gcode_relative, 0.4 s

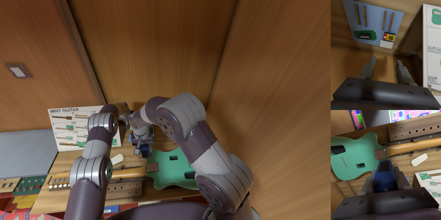R 406 55 251, 1 0 -100, 0 100 0, 46. L 708 169 146, 42 -2 -91, 3 100 -1, 56. Base. Camera 24 -8 883, 71 -7 -70, -10 -99 0

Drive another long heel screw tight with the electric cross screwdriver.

T1 G91 G1 X0.0 Y-0.4 Z-0.3 A0.0 B0.0 C0.0 S36.0
